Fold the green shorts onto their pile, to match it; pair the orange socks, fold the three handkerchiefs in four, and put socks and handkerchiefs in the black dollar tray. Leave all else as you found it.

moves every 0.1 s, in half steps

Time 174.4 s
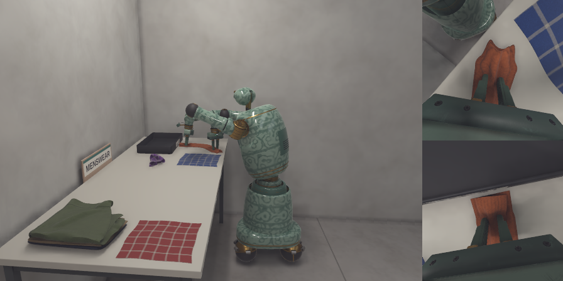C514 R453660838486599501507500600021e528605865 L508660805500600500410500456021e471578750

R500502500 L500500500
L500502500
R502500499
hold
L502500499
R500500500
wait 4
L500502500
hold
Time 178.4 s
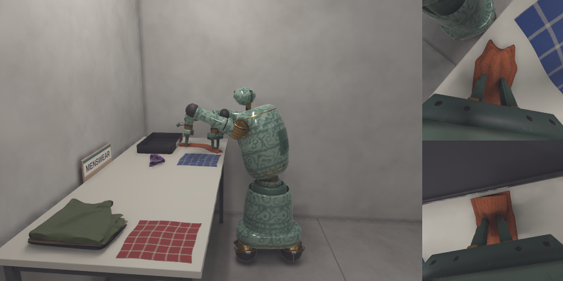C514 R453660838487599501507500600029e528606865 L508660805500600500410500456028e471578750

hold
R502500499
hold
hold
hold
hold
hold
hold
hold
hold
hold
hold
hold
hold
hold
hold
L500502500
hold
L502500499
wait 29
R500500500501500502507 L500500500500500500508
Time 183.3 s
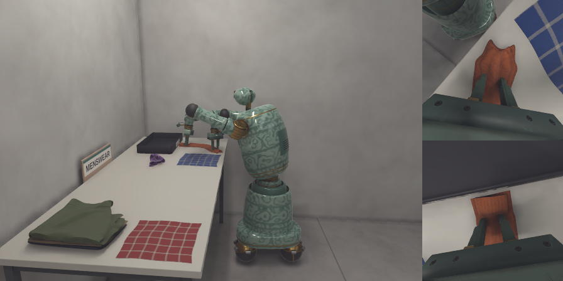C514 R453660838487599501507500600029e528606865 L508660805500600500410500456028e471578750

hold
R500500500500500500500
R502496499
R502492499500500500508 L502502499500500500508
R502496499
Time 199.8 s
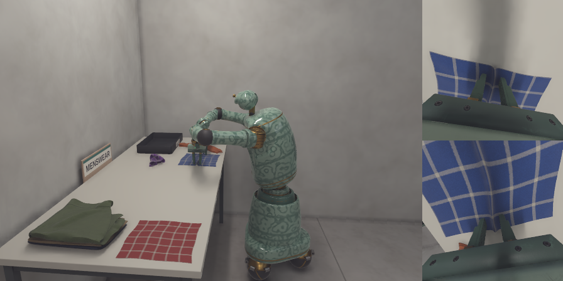C514 R488661777500600500401500515029e515600844 L477662726500600500401500515029e493600656

R500504500500500500503 L502504499500500500503
R500504500500500500496 L502504499500500500496
hold
hold
hold
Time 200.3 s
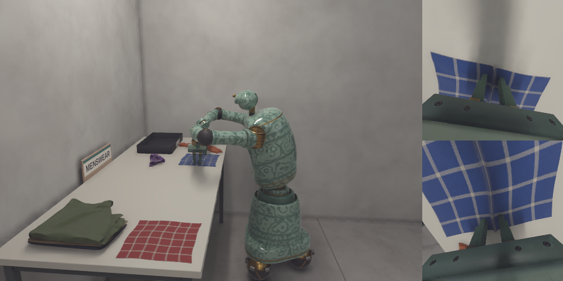C514 R488661777500600500401500515025e515600844 L477662726499600500401499515025e493600656

R500504500500500500492 L502504499499500498492
hold
R501504502500500500494 L500506500500500500494
hold
R500504500500500500496 L502504499501500497496
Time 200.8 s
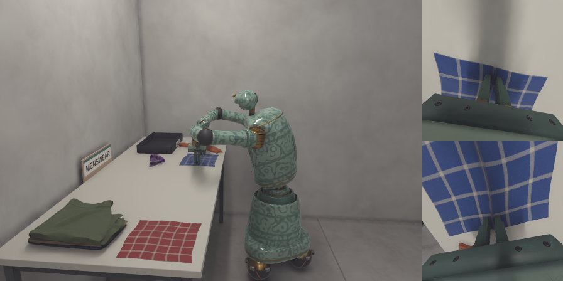C514 R488661777500600500401500515006e515599844 L477662726499600500401499515006e493600656

hold
R500504500500500500495 L500504500500500500495
hold
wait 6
R502500499 L502500499
R500494500 L502494499
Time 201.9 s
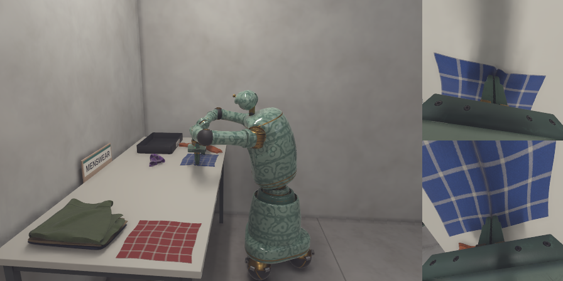C514 R488661777500600500401500516002e515599844 L477662726500600500401500515002e493600656

R500484500 L500484500
R500472500 L500472500
R500462500 L500462500
R498456501498498501500 L498456501
R496452502 L496454502499498498500
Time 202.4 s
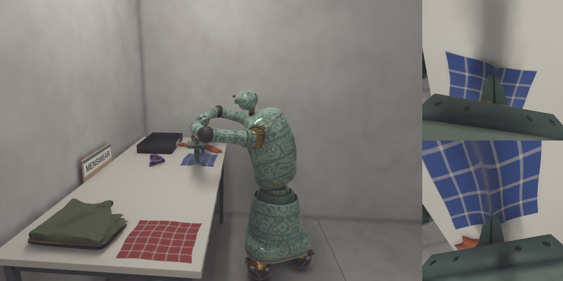C514 R487654777500600500401500515002e516595844 L477654726500600500401500515002e494595656

R495452502 L494452501
R492452501 L492454501
R492454501 L490456502
R489456500502500504500 L487456501499500503500
R484458503501500506500 L484456503501500506500
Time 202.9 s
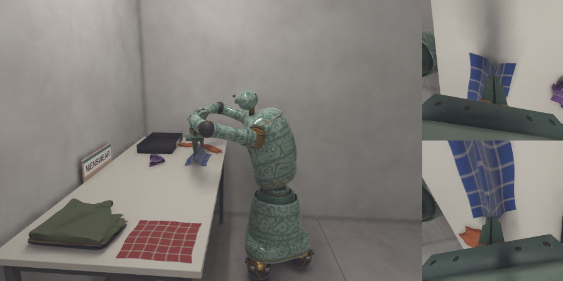C514 R485642778499600500401499514002e518588843 L474642726500600500401500514002e495588658

R476456504501500506500 L477458504501500508500
R469456505501500506500 L469458505501500508500
R461458507501500508500 L461460507501500506500
R457464506502500510500 L457464506501500508500
R455474507502500510500 L455472507500500509500
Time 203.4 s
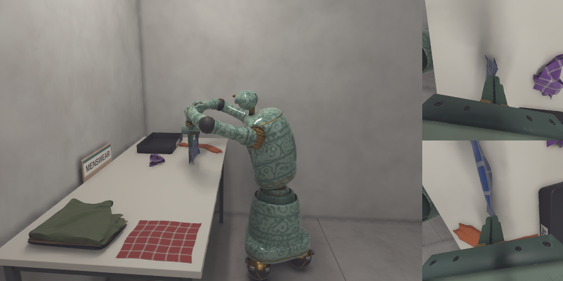C514 R476631779493600501401493514002e519581840 L466632728494600501401494514002e496583661

R457482506501500508500 L455482507500500511500
R456490509502500510500 L455490507502500510500
R455496507503500512500 L455496507503500512500
R452498506501500513500 L453500508501500513500
R453500508501500513500 L451500509501500513500
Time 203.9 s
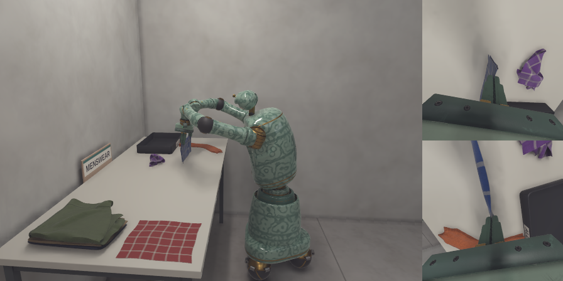C514 R464628781484599502402484514002e517581837 L453629729485599502402485514002e494585665

R451502509501500513500 L451500509501500513500
R455502507503500512500 L454502505501500513500
R461500507502500510500 L460502505502500510500
R469500505501500508500 L469502505501500508500
R479500503501500506500 L480500505501500506500
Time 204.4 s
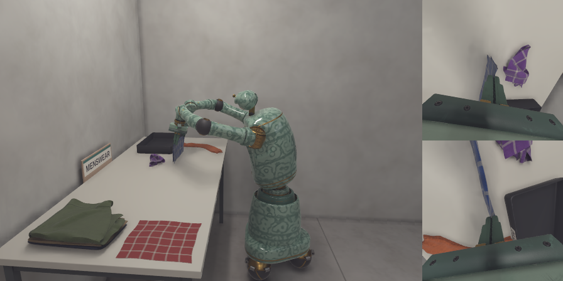C514 R452629783476597504404475514002e515582834 L442630731477597503404477514002e491588669

R487500501 L488500503
L496498500501500502500
hold
L502498499501500502500
hold
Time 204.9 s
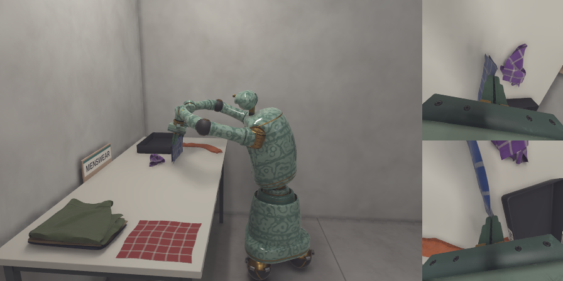C514 R451629783474597504404474514002e515582833 L440630731475597504404475514002e491589669

hold
hold
hold
hold
hold
